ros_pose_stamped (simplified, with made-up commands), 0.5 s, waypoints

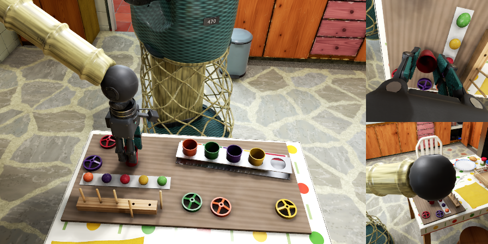R 527 -384 770, 0 0 -100, 87 -50 0, 42. Camera 1096 -445 1401, -68 26 -68, 35 94 2
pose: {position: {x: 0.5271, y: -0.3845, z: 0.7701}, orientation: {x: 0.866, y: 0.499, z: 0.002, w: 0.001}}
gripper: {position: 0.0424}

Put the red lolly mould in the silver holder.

pose: {position: {x: 0.5548, y: -0.3094, z: 0.8201}, orientation: {x: 0.866, y: 0.500, z: 0.002, w: 0.001}}
gripper: {position: 0.0411}
